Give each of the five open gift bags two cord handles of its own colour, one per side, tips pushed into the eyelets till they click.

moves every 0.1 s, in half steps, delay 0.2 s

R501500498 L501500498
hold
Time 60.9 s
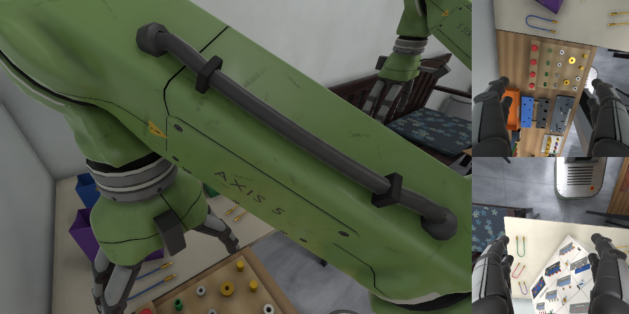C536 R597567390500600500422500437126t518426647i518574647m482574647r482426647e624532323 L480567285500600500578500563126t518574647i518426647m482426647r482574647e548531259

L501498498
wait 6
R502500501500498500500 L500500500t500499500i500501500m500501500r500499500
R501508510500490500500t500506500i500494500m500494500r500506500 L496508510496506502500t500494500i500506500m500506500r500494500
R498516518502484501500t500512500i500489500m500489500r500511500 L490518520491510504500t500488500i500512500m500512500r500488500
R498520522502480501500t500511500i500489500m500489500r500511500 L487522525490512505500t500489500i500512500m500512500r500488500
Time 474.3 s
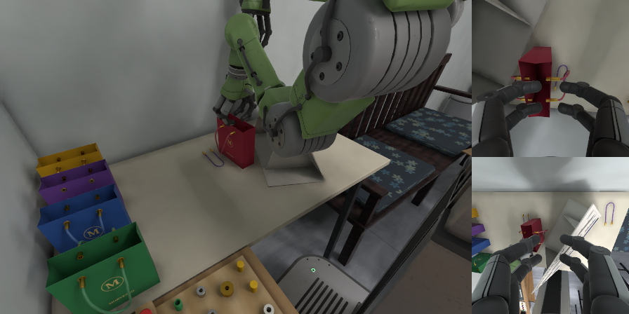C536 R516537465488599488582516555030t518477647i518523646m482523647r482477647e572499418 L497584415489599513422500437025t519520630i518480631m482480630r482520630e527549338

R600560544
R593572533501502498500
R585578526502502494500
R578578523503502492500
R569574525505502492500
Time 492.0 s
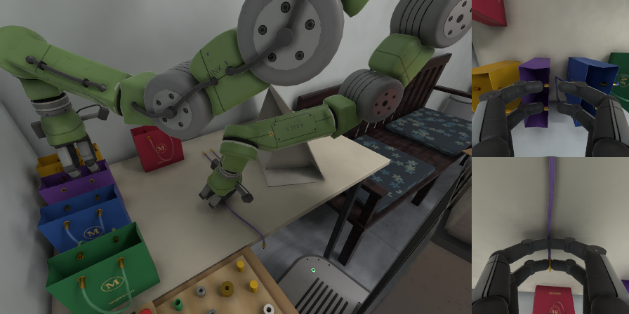C536 R483624369474593526431501427000t518492631i518504632m482508630r482490631e572548372 L409584356500600500553500415020t519518630i518482631m482482631r482518631e482532333

hold
hold
hold
hold
R502498501
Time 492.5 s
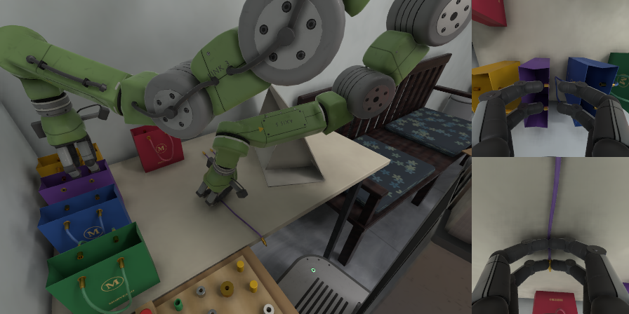C536 R481626372475594523432500427000t518492631i518504632m482508630r482490631e570547374 L409584356500600500553500415020t519518630i518482631m482482631r482518631e482532333

hold
hold
R503500499
hold
Rt501518485i500473476m500475480r500527478 L503500499t500495500i500505500m500505500r500495500
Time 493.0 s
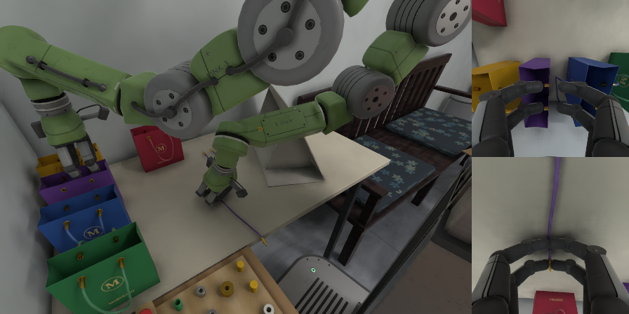C536 R481626373476594523432500427000t518492631i518504632m482508630r482490631e570547374 L409584356501600500553500415020t519518630i518482631m482482631r482518631e482532333

Rt500509492i500487488m500486490r500515489 L500506500
Rt500495498i500506497m500503498r500499497 L497516501499502502500t500495500i500505500m500505500r500495500
Rt500490499i500515499m500511500r500491499 L496526500i500505500m500505500r500495500
Rt500488501i500516500m500513501r500489500 L497530501500502500500t500498501i500505500m500505500r500495500
Rt500493501i500511501m500510501 L500530500t500497500i500505500m500505500r500495500
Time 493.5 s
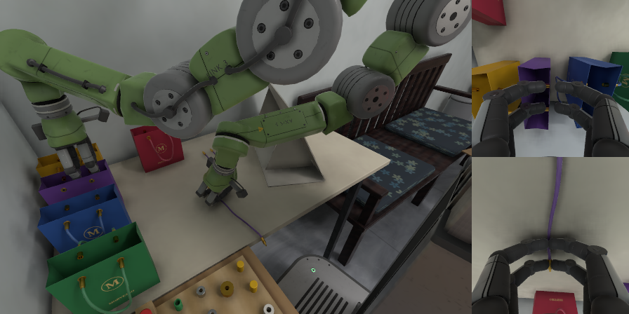C536 R481626372476594523432500427000t518491630i518505630m482508630r482490630e570547374 L408586356500600500552500415011t519513630i518486631m482486631r482514631e482533333

Ri500504501m500504501r500497501 L503528499t500496500i500505500m500505500r500495500
Rm500500501 L503522499t500496500i500505500m500505500r500495500
R503488499m500499500 L503514499t500496500i500504500m500501500r500499500
R506472499t500501500m500499500 Lt500500499i500503498m500503498r500497498
R516450489505494503500 Lt500497497i500508495m500508495r500491494
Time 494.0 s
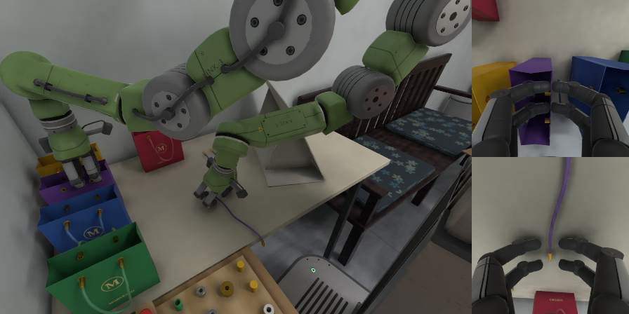C536 R481626372475594523432500427023t518480630i518519630m482520631r482481631e570547374 L407594356501600500552500414000t519508631i518493631m482493631r482508631e481533333

R537428471514488509500 Lt500493495i500512491m500513492r500486491
R554414456520484513500 Lt500492494i500513491m500513491r500485490
R564408451525480513500 L506500499t500492495m500513492r500485491
R563400464520476513500 L507494500
R550390492512474507500 L511480502
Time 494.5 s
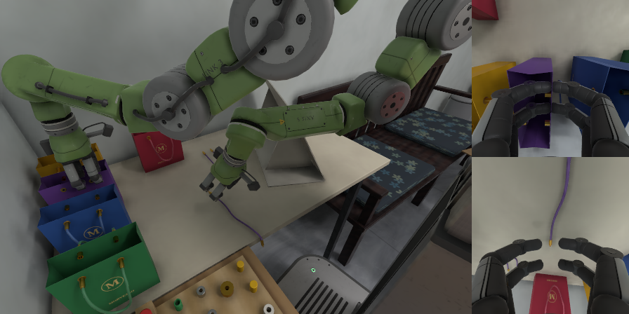C536 R488611367468590529438503422022t518481630i518519631m482519631r482481631e581551373 L407595356500600500552500414000t519507629i518494630m482494630r482507630e481533333

R533388523503472502500 L522468509
R515390552495474497500 L546466524
R503394570489474491500 L570474539
R497398579487474487500 L583484548
R493404586486468484500 L592492553500502500500
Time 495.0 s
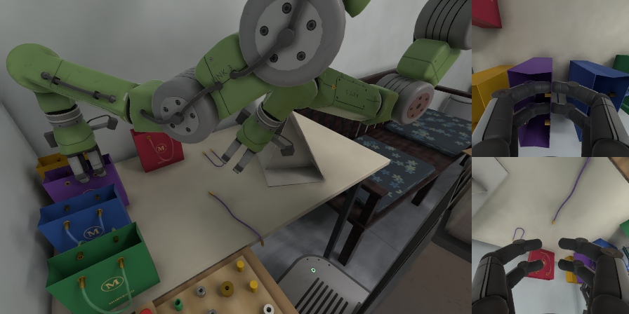C536 R498583368456586526458505410022t518481630i518519631m482519631r482481631e595552377 L413590359500600500552500414000t519507629i518494630m482494630r482507630e485536333

R492414595489456484500 L593496554
R493432600494442484500 L593496552498508499500
R496456599497428486500 L597496549498518499500
R498482593499418490500 L601498545501528498500
R500500585500414496500 L608498542501540498500
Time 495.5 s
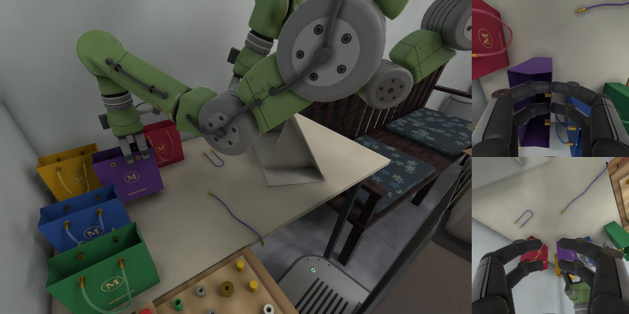C536 R496560391464593500494498400022t518481630i518519631m482519631r482481631e583544385 L436588372499600500549500413000t519507629i518494630m482494630r482507630e501543335

R503512578503414499500 L609498541500552500500
R504520571504414500500 L606498541500566500500
R504526569503412502500 L599500542499576497500
R502530568503414502500 L590500541499580497500
R502532565503414502500 L580500541499582497500
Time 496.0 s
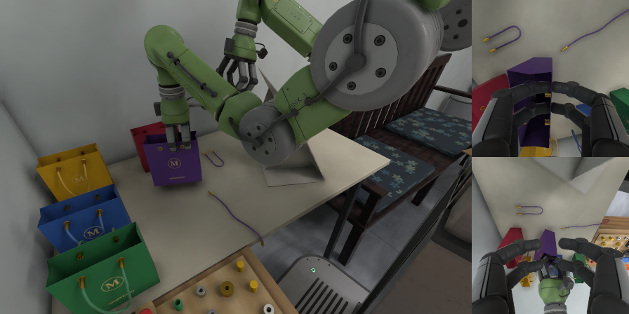C536 R496560413478595477566497425022t518481630i518519631m482519631r482481631e574533398 L463588384499600500510500400000t519507629i518494630m482494630r482507630e518547333

R502532565503414502500 L572500539501584498500
R503530559502422504500 L566500537501584498500
R504524545501436503500 L565500536501584498500
R505514529502456501500 L566500535500584500500
R504504512502480501500 L566498535500584500500t499493496i500513492r500485490
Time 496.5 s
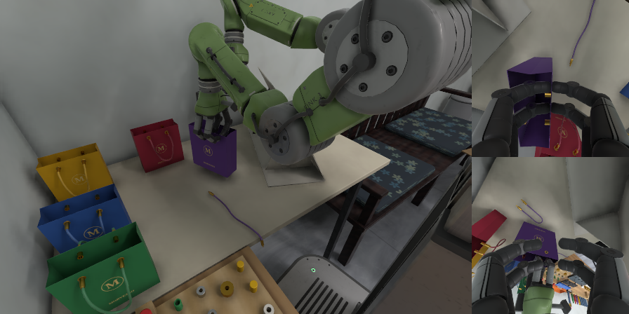C536 R497569430499595468600499493022t518481630i518519631m482519631r482481631e563520410 L484588395499600500438499422000t519507629i518494630m482494630r482507630e525546332

L561508531501574498500
R502500497502500501500 L548524526501558498500
L530536517501538498500
L512532507
L503520499502504501500
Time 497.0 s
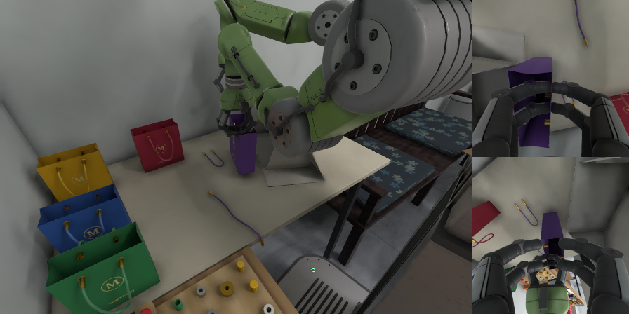C536 R498571434504595469599499513022t518481630i518519631m482519631r482481631e560517412 L500591404500600500402500480000t518507630i518494630m482494630r482507630e528546334

R501498498 L499508497502500501500
L502502497
hold
hold
hold
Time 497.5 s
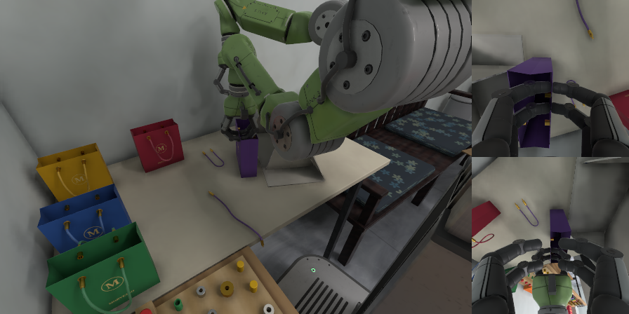C536 R497571434504595469599500513022t518481630i518519631m482519631r482481631e560517412 L501595405500600500401500488000t518507630i518494630m482494630r482507630e528547333

hold
R503500499
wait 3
Rt500498502i500501502m500502502r500498502
Rt500488510i500511510m500512510r500488510
Rt500469517i500531517m500531517r500469517
Rt500457514i500546513m500546513r500454513
Rt500461505i500541505m500541505r500459505
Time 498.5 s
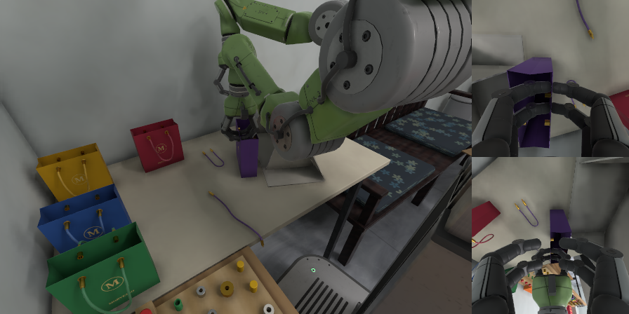C536 R497571434504595469599500513029t518478634i518523635m482522634r482478634e560517412 L501595405500600501401500488000t518507630i518494630m482494630r482507630e528547333

Rt500475499i500525499m500525499r500475499
hold
hold
hold
L501498498500500500500
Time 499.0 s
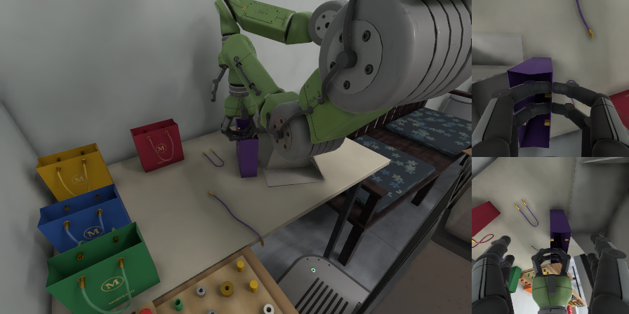C536 R497571434504595469599500513126t518427647i518573647m482573647r482427647e560517412 L501595405500600500401500488000t518507630i518494630m482494630r482507630e528547333

hold
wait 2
Rt500504500i500496500m500496500r500504500 Lt501496497i500509495m500509494r500490493
Rt500510500i500491500m500491500r500509500 Lt500499500i500502499m500502499r500497499
Rt500512500i500489500m500489500r500511500 Lt500501500i500499500m500499500r500501500
Rt500510499i500490499m500489499r500510499 Lt500501500
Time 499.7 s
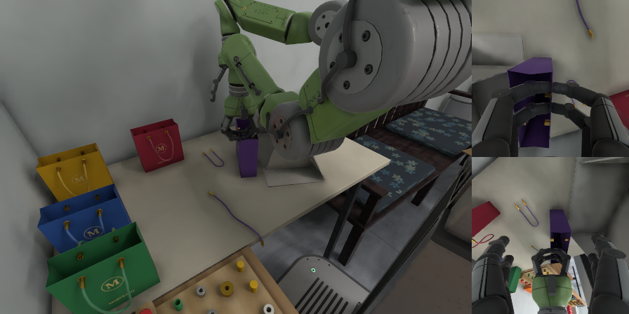C536 R497571434504595469599499513126t518427647i518573647m482573647r482427647e560517412 L501595405500600500401500488000t518507630i518494630m482494630r482507630e528547333

Rt500507499i500490499m500489499r500510499 Lt500502500i500498500m500498500r500502500
Rt500505500i500489500m500489500r500511500 Lt500503500i500497500m500498500r500502500
R503498499t500505500i500488500m500488500r500512500 Lt500508501i500492500m500492500r500508500
Rt500506500i500488500m500487500r500512500 Lt500512500i500487500m500487500r500512500
Rt500508500i500488500m500488500r500512500 Lt500515501i500483500m500483500r500516500
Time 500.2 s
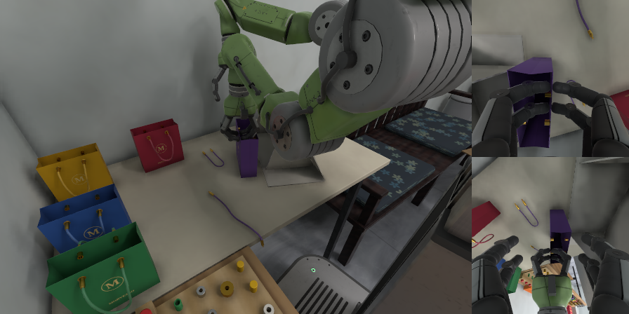C536 R497571434504595469599499513096t518443646i518555647m482555646r482445646e560517412 L501595405500600500401500488003t518510630i518492630m482491630r482509631e528547333

Rt500508500i500488500m500488500r500512500 Lt500513500i500485500m500485500r500514500
Rt500509500i500488500m500488500r500512500
Rt500509500i500488500m500488500r500512500
Rt500509500i500488500m500488500r500512500
Rt500511500i500489500m500494500r500511500
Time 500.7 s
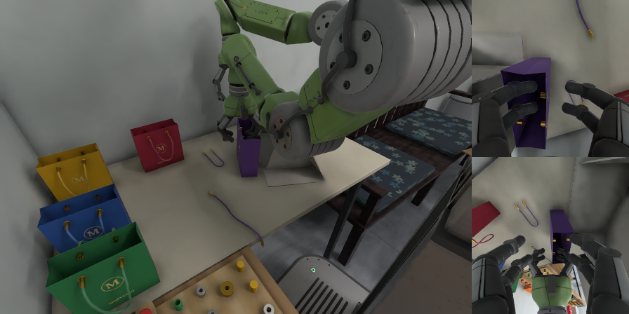C536 R498571434504595469599499513067t518454646i518537647m482536647r482463647e560517412 L501595405500600500401500488040t518529631i518472630m482472631r482528631e528547333

Rt500512500i500495500m500495500r500505500
Rt500512500i500496500m500496500r500504500
Rt500501500i500497500m500497500r500503500
Rt500504499i500490498m500490498r500510498
Rt500503500i500499500m500499500r500501500
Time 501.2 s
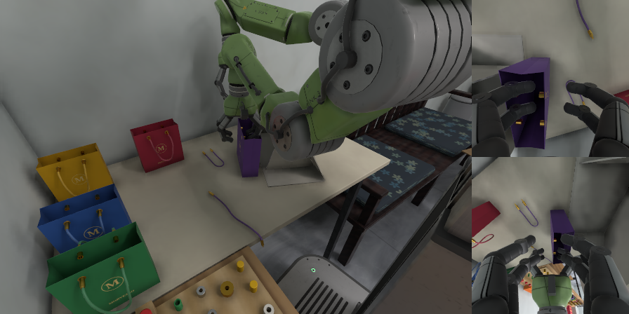C536 R498571434504595469599499513037t518471646i518524647m482525647r482476647e560517412 L501595405500600500401500488043t518530631i518471630m482471631r482529631e528547333

Ri500502500r500498500
Rt500499500i500503500m500502500r500497500
Rt500502500i500502500m500502500r500498500
hold
hold
